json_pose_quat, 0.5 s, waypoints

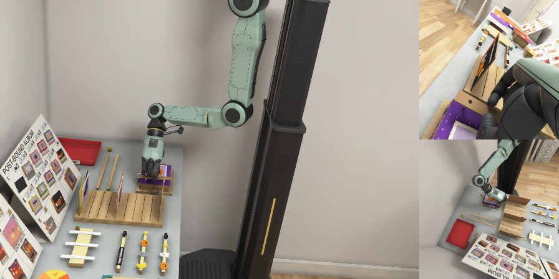R 341 18 62, -2 12 -99, 12 99 12, 6, tips 22 38 129, 24 71 130, 8 54 76, -14 52 68. Base. Camera 316 1598 1071, -9 -88 -46, -99 4 12
{"arm": {"position": [0.341, 0.018, 0.062], "rotation": [0.014, -0.061, -0.996, -0.060], "gripper": 0.006, "thumb": [0.022, 0.038, 0.129], "index": [0.024, 0.071, 0.130], "middle": [0.008, 0.054, 0.076], "ring": [-0.014, 0.052, 0.068]}, "base": [0.000, 0.000, 0.000]}

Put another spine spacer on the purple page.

{"arm": {"position": [0.342, 0.017, 0.053], "rotation": [-0.002, -0.058, -0.996, -0.061], "gripper": 0.000, "thumb": [0.023, 0.044, 0.126], "index": [0.025, 0.065, 0.128]}}
